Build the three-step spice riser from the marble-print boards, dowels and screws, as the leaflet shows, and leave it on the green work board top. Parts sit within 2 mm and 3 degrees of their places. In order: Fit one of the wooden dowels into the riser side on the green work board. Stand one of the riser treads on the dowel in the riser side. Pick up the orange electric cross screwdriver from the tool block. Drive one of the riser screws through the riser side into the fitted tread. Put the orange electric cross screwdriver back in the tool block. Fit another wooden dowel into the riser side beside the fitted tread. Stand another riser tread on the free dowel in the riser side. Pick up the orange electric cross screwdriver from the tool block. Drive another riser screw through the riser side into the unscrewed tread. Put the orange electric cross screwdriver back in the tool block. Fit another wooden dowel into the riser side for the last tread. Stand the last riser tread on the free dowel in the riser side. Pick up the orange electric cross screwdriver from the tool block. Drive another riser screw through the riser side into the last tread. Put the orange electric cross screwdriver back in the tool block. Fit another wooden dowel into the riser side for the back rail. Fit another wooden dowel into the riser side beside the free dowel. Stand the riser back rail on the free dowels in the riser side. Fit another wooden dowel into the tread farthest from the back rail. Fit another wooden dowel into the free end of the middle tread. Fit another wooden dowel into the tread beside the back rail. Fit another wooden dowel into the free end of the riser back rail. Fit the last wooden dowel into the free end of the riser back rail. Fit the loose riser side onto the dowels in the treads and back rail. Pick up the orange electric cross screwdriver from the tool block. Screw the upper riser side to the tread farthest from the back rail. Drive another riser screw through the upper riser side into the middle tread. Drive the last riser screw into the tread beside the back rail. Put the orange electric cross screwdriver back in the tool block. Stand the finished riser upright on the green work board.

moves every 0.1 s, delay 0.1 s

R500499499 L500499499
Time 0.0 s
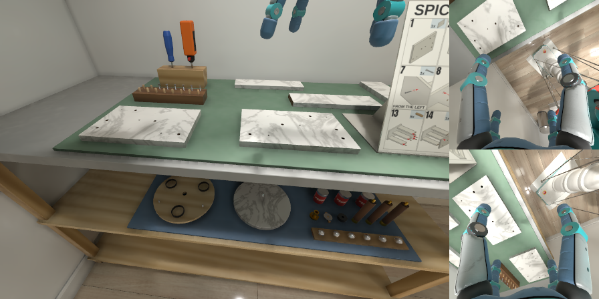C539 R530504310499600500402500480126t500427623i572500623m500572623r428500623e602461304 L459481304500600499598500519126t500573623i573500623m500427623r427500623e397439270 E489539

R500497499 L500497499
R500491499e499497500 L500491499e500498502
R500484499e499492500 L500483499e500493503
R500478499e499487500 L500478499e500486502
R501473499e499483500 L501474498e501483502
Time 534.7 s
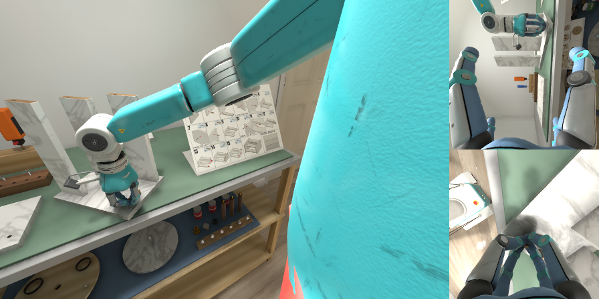C530 R434591333495600506527495596000t500497619i506500621m500511622r494500621e503511338 L418572257477497597569570518126t500586615i586500615m500414615r414500615e454549142 E441530

hold
R503504503
R503501503t500528473i460500452m500457453r539500453
R503500503t500514489i476500482m500475483r523500482
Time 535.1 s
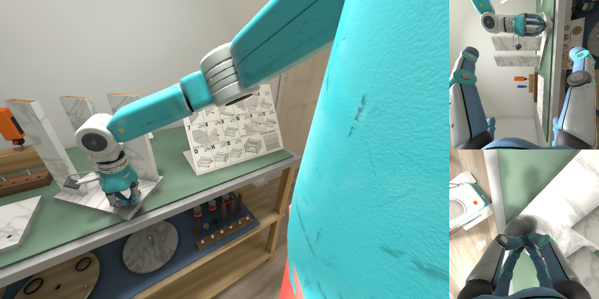C530 R434591333495600506527495596000t500497620i506500622m500510622r494500621e504511338 L418572257477497597569570518126t500586615i586500615m500414615r414500615e454549141 E441530

Rt500499500i499500500m500499500r501500500
R502500501t500498500i502500500m500501500r499500500
Rt500497500i503500500m500502500r498500500
Rt500497500i503500499m500502499r497500499
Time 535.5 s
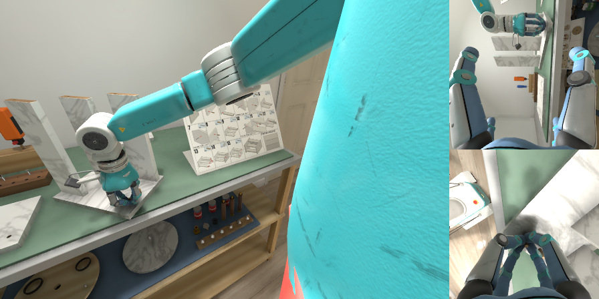C530 R434591333496600507527495596005t500494620i509500623m500513623r492500622e504511338 L418572256477497597569570518126t500586615i586500615m500414615r414500615e454549141 E441530

Rt500493501i506500500m500504500r493500500
Rt500491502i507500500r493500501
Rm500502500
Rt500496502i503500501m500501500
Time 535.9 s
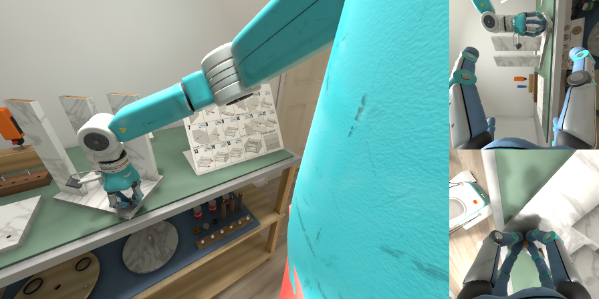C530 R435591334496600507527495596016t500486622i515500622m500516623r486500622e504511338 L418572256477498597569570518126t500586615i586500615m500414615r414500615e454549141 E441530

hold
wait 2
R500495499t500499500
R500490499
R501482497
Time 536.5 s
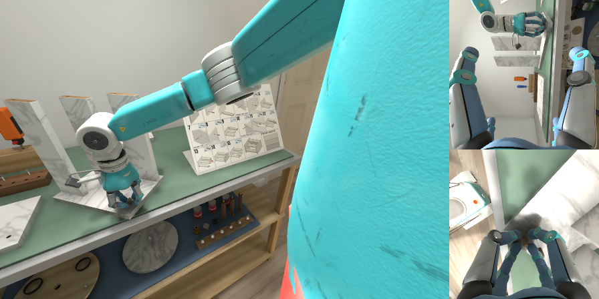C530 R434590333496600506527495596020t500484623i517500623m500516623r484500623e504511338 L418572256477498597569570518126t500586615i586500615m500414615r414500615e454549141 E441530

R503474494
R504463487
R506455480
R508451475499500500500r499500500
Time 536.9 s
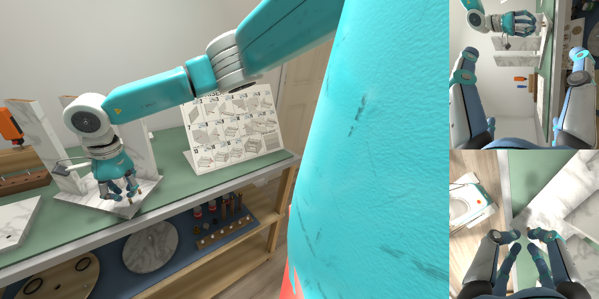C530 R436577329496600507527495596020t500483623i517500623m500516623r484500623e506506342 L418572256477498597569570518126t500586615i586500615m500414615r414500615e454549141 E441530

R509450472
R509453473
R508457476
R506468483
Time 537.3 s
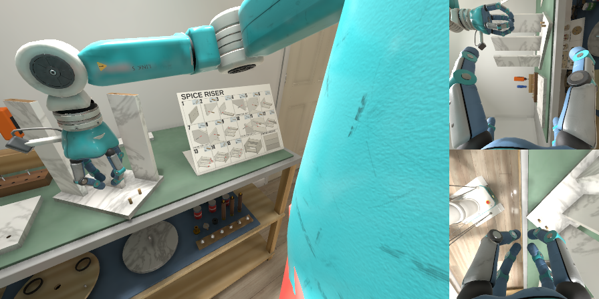C530 R439557318495600506527495596020t500483623i517500623m500516623r483500623e507497347 L418572256477497597569570518126t500586615i586500615m500414615r414500615e454549141 E441530

R504478488
R503488493
hold
hold
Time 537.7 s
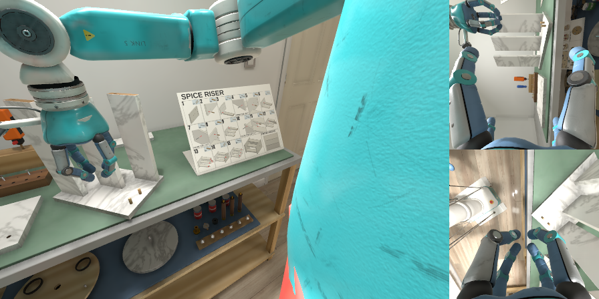C530 R441549314495600506527495596020t500483623i517500623m500516623r483500623e506493347 L418572256477497597569570518126t500586615i586500615m500414615r414500615e454549141 E441530

R500499500
B502500503
B506500510
B512500520
B518501531
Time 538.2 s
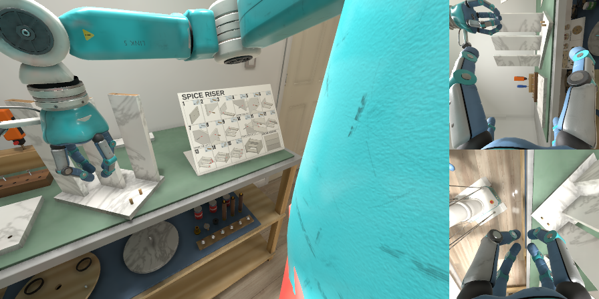C530 R441549314495600506527495596020t500483623i517500623m500516623r483500623e506493348 L418572256477497597569570518126t500586615i586500615m500414615r414500615e454549141 E441530

L499500499 B524502540
R498499499 B529503546
B534504551
R499499500 B539505555
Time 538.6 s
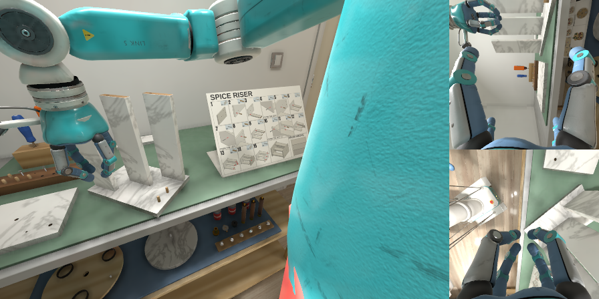C530 R441549314495600506527495596020t500483623i517500623m500516623r483500623e506493347 L418572256477497597569570518126t500586615i586500615m500414615r414500615e454549141 E441530

B543506557
B546507559
B549509562
L499499499 B551510561
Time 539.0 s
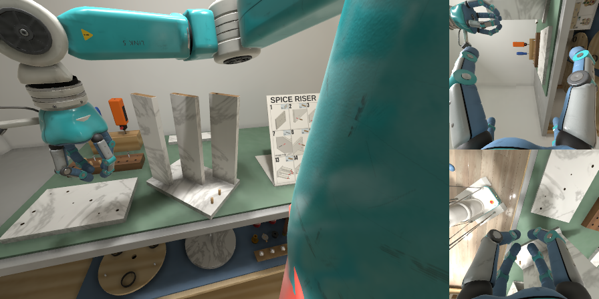C530 R440549314495600506527495596020t500483623i517500623m500516623r483500623e505493347 L418572256477497597569570518126t500586615i586500615m500414615r414500615e454549141 E441530

B553512561
B554513561
R499499499 B554515561
B553516560
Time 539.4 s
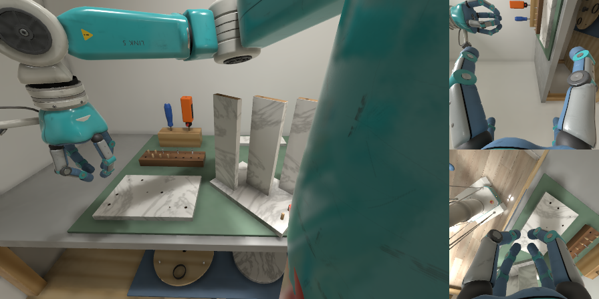C530 R440549314496600506527495596020t500483623i517500623m500516623r483500623e505493347 L418572256477498597569570518126t500586615i586500615m500414615r414500615e454549141 E441530

B551518557
B549520554
B546521550
B544523546
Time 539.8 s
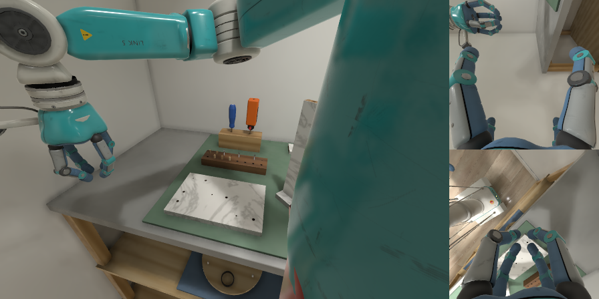C530 R440549314496600506527495596020t500483623i517500623m500516623r483500623e506493347 L418572256477498597569570518126t500586615i586500615m500414615r414500615e454549140 E441530

B539524539
B535525533
R501499500 B529527525
B523528517
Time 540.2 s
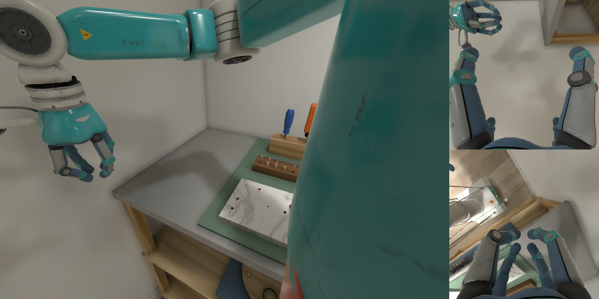C530 R440549314496600506527495596020t500483623i517500623m500516623r483500623e506493347 L418572256477498597569570518126t500586615i586500615m500414615r414500615e454548140 E441530

B518529509
L502498500 B512531500
R503498499 B506532491
B499532482
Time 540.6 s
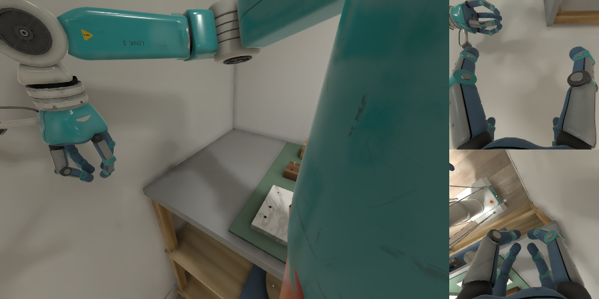C530 R440549314496600506527495596020t500483623i517500623m500516623r483500623e506493347 L418572256477498597569570518126t500586615i586500615m500414615r414500615e454548140 E441530

B490532485
B478529504
B467526514
B457526510
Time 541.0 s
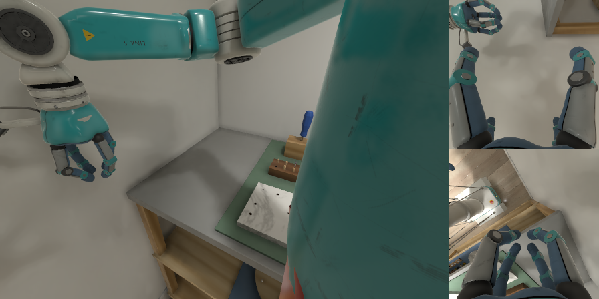C530 R441549314496600506527496596020t500483623i517500623m500517623r483500623e507493347 L418572256477498597570570518126t500586615i586500615m500414615r414500615e455548140 E441530

B449524506
B441523503
B436521501
B436519501
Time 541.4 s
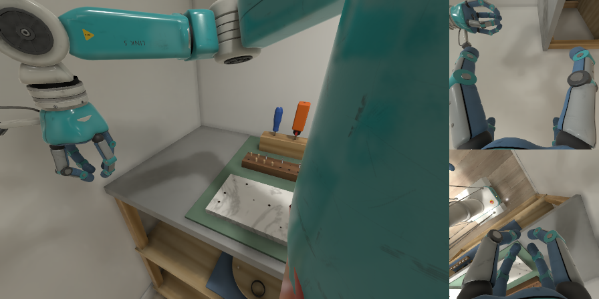C530 R441549314496600506527495596020t500483623i517500623m500517623r483500623e507493347 L418572256477498597569570518126t500586615i586500615m500414615r414500615e455548140 E441530

B436518501
B440516502
L501499500 B447514504
B455513506
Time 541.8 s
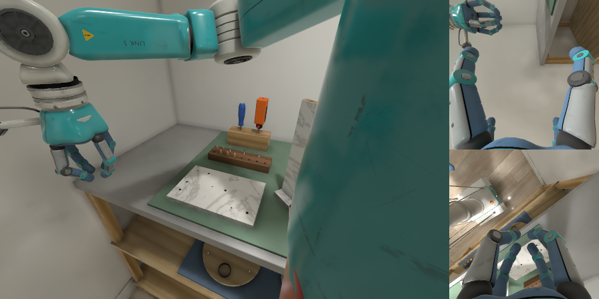C530 R440549314495600506527495596020t500483623i517500623m500517623r483500623e505493347 L418572256477497597569570518126t500586615i586500615m500414615r414500615e454549141 E441530

B466512509
B479512514
R498500502
B507512518
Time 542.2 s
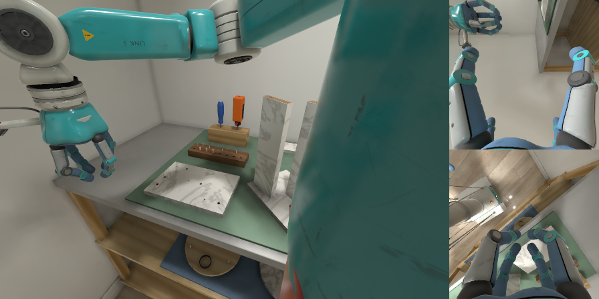C530 R440549314495600506527495596020t500483623i517500623m500517623r483500623e505493348 L418572256477497597569570518126t500586615i586500615m500414615r414500615e453549141 E441530

B522512508
B529510487
B523509477
B511509477
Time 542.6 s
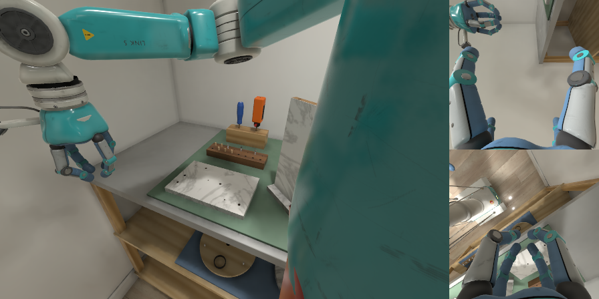C530 R441549314496600506527495596020t500483623i517500623m500517623r483500623e507493348 L418572256477497597569570518126t500586615i586500615m500414615r414500615e455549141 E441530

hold
hold
hold
hold
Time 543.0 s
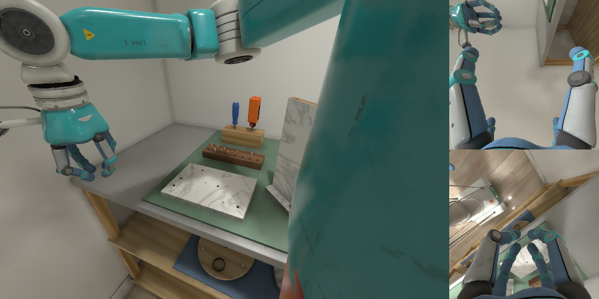C530 R441549314495600506527495596020t500483623i517500623m500517623r483500623e505493348 L418572256477497597569570518126t500586615i586500615m500414615r414500615e453549141 E441530

hold
hold
hold
hold
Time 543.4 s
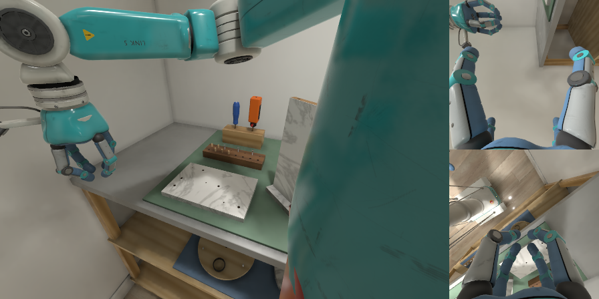C530 R441549314496600506527495596020t500483623i517500623m500517623r483500623e506493347 L418572256477497597569570518126t500586615i586500615m500414615r414500615e454549141 E441530

hold
R502500498498504500500t500495500i506500500m500506500r494500500 B500500500
R505501496495509500500t500486500i514500500m500514500r486500500
R509503495490516500500t500479500i522500500m500522500r478500500
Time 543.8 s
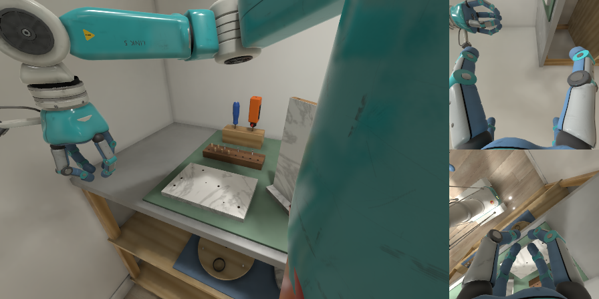C530 R441549314496600505529496596022t500482623i517500623m500517623r483500623e506493347 L418572256477497597569570518126t500586615i586500615m500414615r414500615e454549141 E441530

R512505495486523500500t500474500i526500500m500527500r474500500
R515506498485528498500t500473500i529500500m500529500r472500500
R516505502485530497500t500473500i529500500m500529500r471500500
R518504509486533496500t500473500i529500500m500529500r471500500
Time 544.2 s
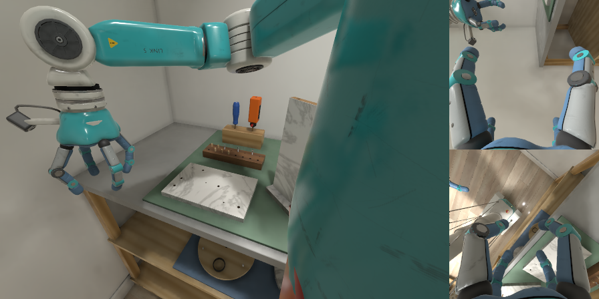C530 R445552311496599488558512581076t500455623i543500624m500544623r457500623e513498349 L418572256477498597569570518126t500586615i586500615m500414615r414500615e454549141 E441530

R521504516486536494500i521500498m500521499r479500499
R525504523486538493500t500489499i512500498
R529504527488539492500i504500499
R533503532489540491500
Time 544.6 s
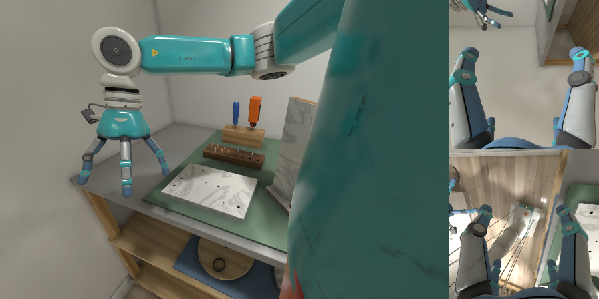C530 R454554318492595470591519536126t500428623i572500623m500572623r428500623e529501353 L418572256477498597569570518126t500586615i586500615m500414615r414500615e454549141 E441530

R535502536490541490500r499500500
R537502536492539490500
R537502535493536490500
R540502536494536489500
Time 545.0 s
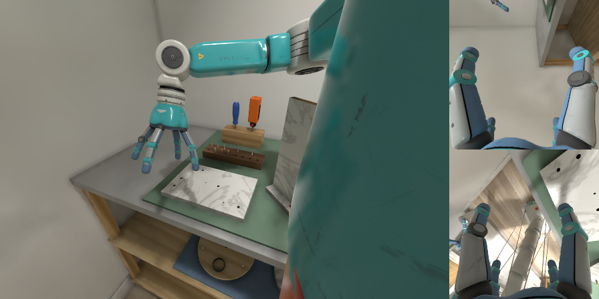C530 R469556332485592463597506476126t500426623i573500623m500573623r427500623e549498356 L418572256477497597569570518126t500586615i586500615m500414615r414500615e454549141 E441530

R543502537495536489500
R545502536495536489500
R547501535496536488500
R548500533497535488500
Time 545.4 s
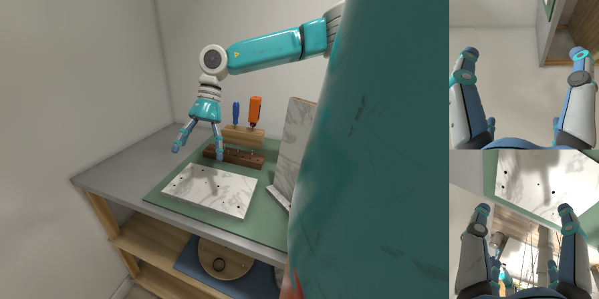C530 R487557348480592465569488429126t500426623i573500623m500573623r427500623e567489356 L418572256477497597569570518126t500586615i586500615m500414615r414500615e454549141 E441530

R548500532497535489500
R548500530497533490500
R547500527498532490500
R549499525498533489500
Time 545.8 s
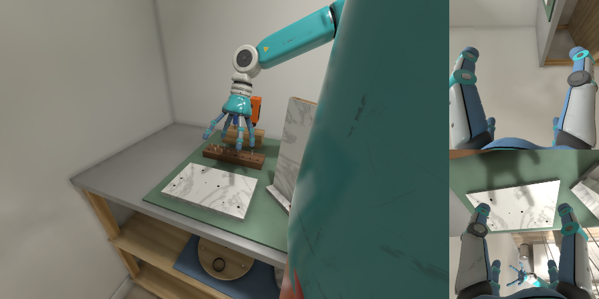C530 R508558362479593471522476406126t500426623i573500623m500573623r427500623e579475353 L418572256477497597569570518126t500586615i586500615m500414615r414500615e454549141 E441530

R552499525498534489500
R553498524498534489500
R554498523499536489500
R554497521499536489500
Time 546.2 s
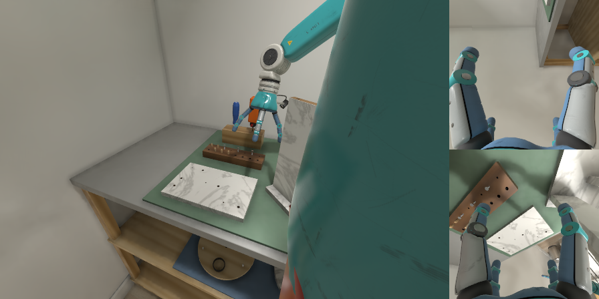C530 R530558373482596478469473409126t500426623i573500623m500573623r427500623e584461349 L418572256477497597569570518126t500586615i586500615m500414615r414500615e454549141 E441530

R555496520499537490500
R553496518499536490500
R551495515499535491500
R552494514499537491500
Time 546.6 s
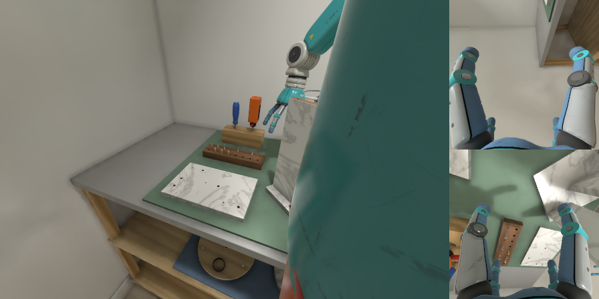C530 R553557381488598485422481441126t500426623i573500623m500573623r427500623e583450346 L418572256477497597569570518126t500586615i586500615m500414615r414500615e454549141 E441530

R555494515500541490500
R554494514500542491500
R553493513500543492500
R550492513500543493500
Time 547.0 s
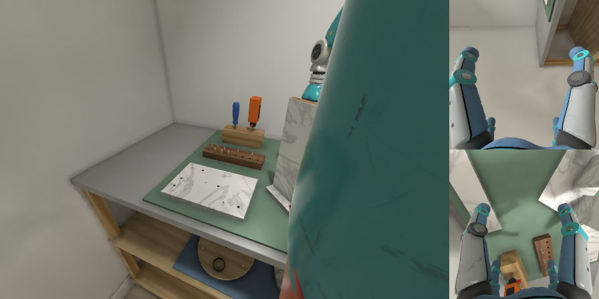C530 R577555388494599490400494496126t500426623i573500623m500573623r427500623e582447345 L418572256477497597569570518126t500586615i586500615m500414615r414500615e454549141 E441530

R547492514501543494500
R541493516502541495500
R536493519503540496500
R531493522504538498500
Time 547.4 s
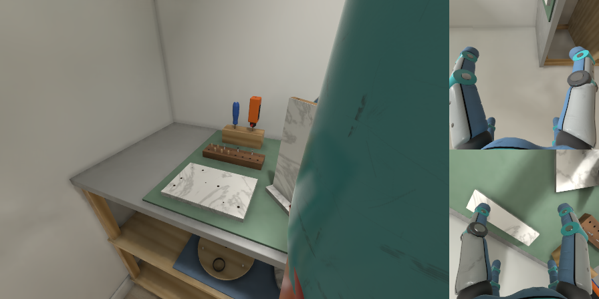C530 R597552394499600493418503557126t500426623i573500623m500573623r427500623e584450345 L418572256477497597569570518126t500586615i586500615m500414615r414500615e454549141 E441530

R526493523504535499500
R519495518503526499500
R512497512503517499500
R505498506502508500500
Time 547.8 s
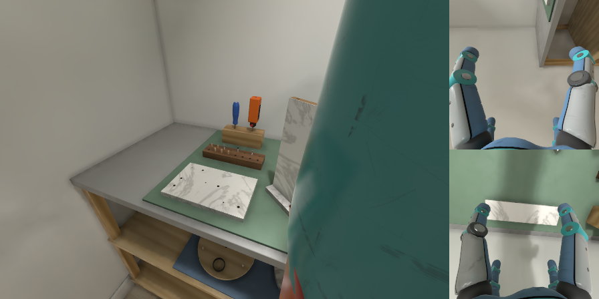C530 R608550403500600498456501590126t500426623i573500623m500573623r427500623e588458346 L418572256477497597569570518126t500586615i586500615m500414615r414500615e454549141 E441530

hold
R500499500
hold
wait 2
R500500500 L500501500
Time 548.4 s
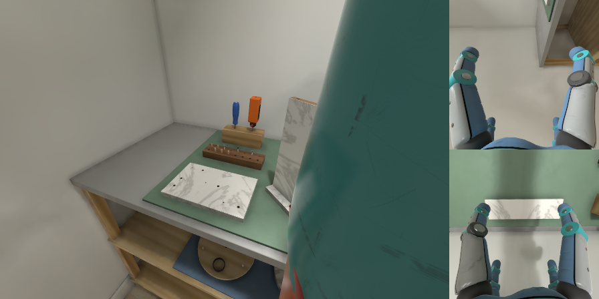C530 R610550405500600500462500593126t500426623i573500623m500573623r427500623e588459346 L418572256477497597569570518126t500586615i586500615m500414615r414500615e454549141 E441530

R500505500e500507500 L500505500e498506500
R500513500e500514500 L500512500e497513499
R500520499e500521500 L500519500e497519499
R500524500e500524500 L500524500e497521501
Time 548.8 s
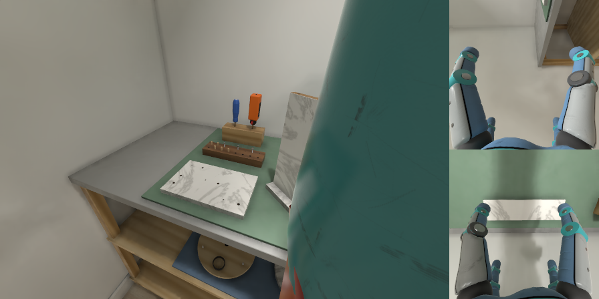C530 R610550405500600500462500593126t500426623i573500623m500573623r427500623e588458346 L418572256477497597569570518126t500586615i586500615m500414615r414500615e453547141 E441530

R501525500e501526501 L501526499e497521501
R500522500e500523500 L500522499e498520500
R500519499e500521500 L500519500e498520500
R500518500e499520500 L500518500e498520500
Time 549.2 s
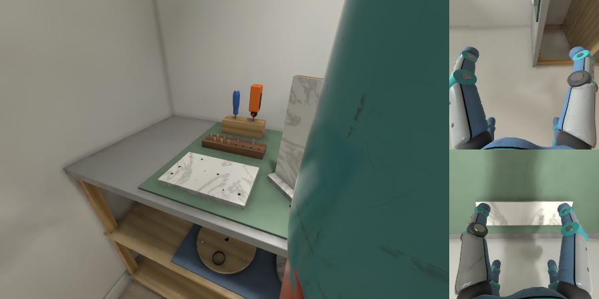C530 R610552405500600500462500592126t500426623i573500623m500573623r427500623e589459346 L418574256477497597569570518126t500586615i586500615m500414615r414500615e452547141 E441530

R501518500e499520501 L500518500e499520499
R500519500e499521500 L501519500e499520500
R500520500e500521500 L501520500e498520500
R500520499e500521500 L500519500e498520500
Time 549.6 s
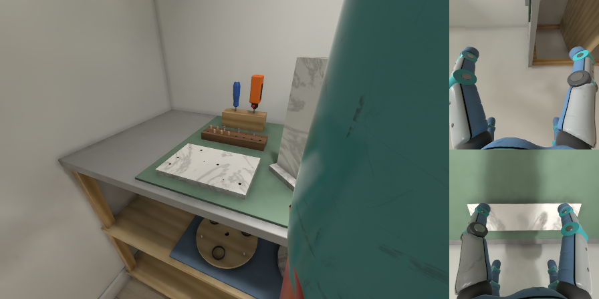C530 R610551405500600500462500593126t500426623i573500623m500573623r427500623e588459346 L418574256477498597569570518126t500586615i586500615m500414615r414500615e452547141 E441530

R500519500e499520500 L500519500e498520500
R501516500e498518501 L500516500e498519498
R500510500e497513500 L500510500e498517497
hold
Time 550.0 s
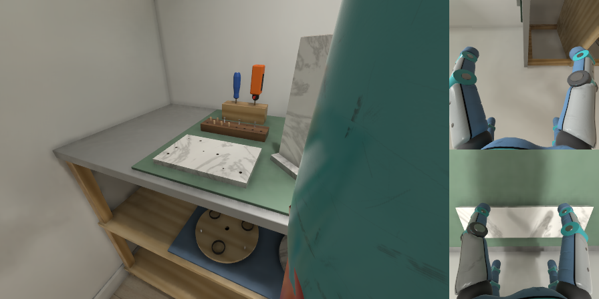C530 R610550405500600500462500593126t500426623i573500623m500573623r427500623e588459346 L418573256477498597569570518126t500586615i586500615m500414615r414500615e451546141 E441530

L500500499
R501499500
hold
hold
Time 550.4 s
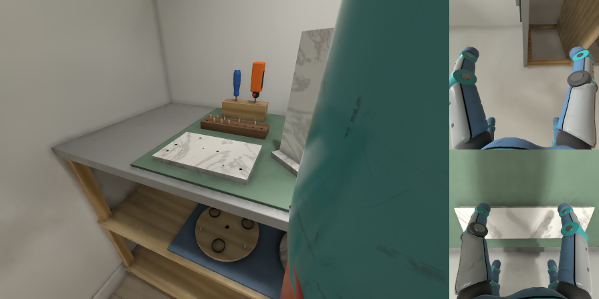C530 R610549405500600500462500593126t500426623i573500623m500573623r427500623e587459346 L418572256477497597569570518126t500586615i586500615m500414615r414500615e450547140 E441530

R500504499
R499510498
R499517498
R499522498
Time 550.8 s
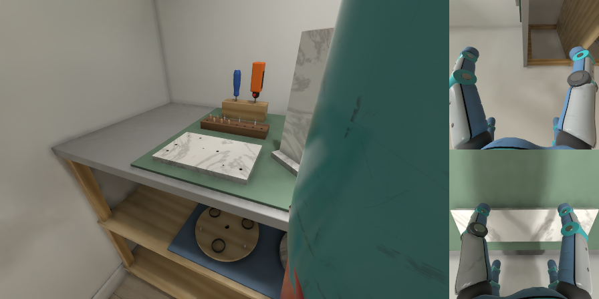C530 R609553404500600500462500593126t500426623i573500623m500573623r427500623e588460346 L418572256477498597569570518126t500586615i586500615m500414615r414500615e451547140 E441530

R499519498
R499513498
R499505499
R500501499500499499500
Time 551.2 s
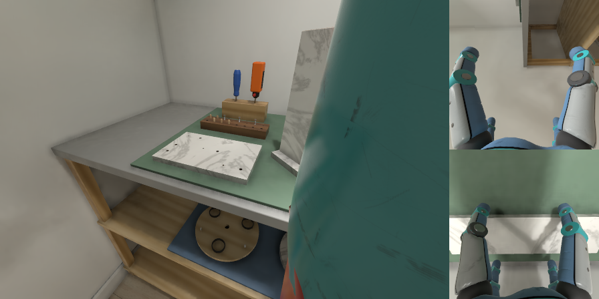C530 R609560404500600500462500593126t500426623i573500623m500573623r427500623e589465347 L418572256477498597569570518126t500586615i586500615m500414615r414500615e451547140 E441530

R500499500
R500499500500500500500
hold
R501502499
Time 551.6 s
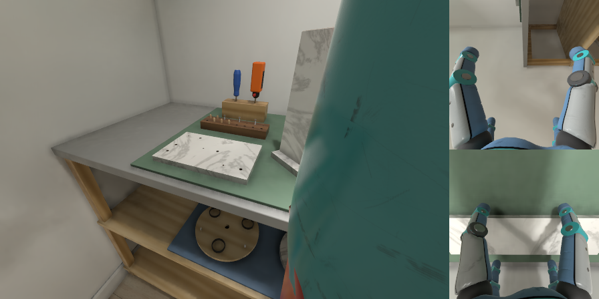C530 R609560404500600500461500592126t500426623i573500623m500573623r427500623e589466347 L418572256477498597569570518126t500586615i586500615m500414615r414500615e451547140 E441530

R500504500
R500505500
R500505500
R501505499
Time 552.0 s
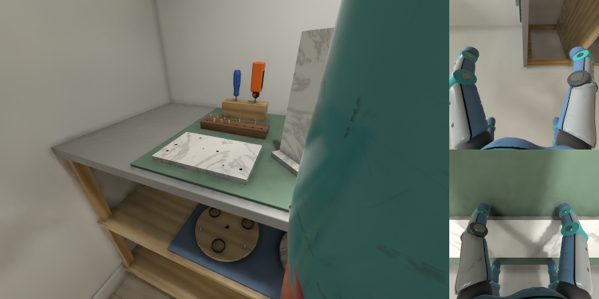C530 R609562404500600500461500592126t500426623i573500623m500573623r427500623e589467347 L418572256477498597569570518126t500586615i586500615m500414615r414500615e451547140 E441530

R501504500
R500504500
R500505500
R500499500
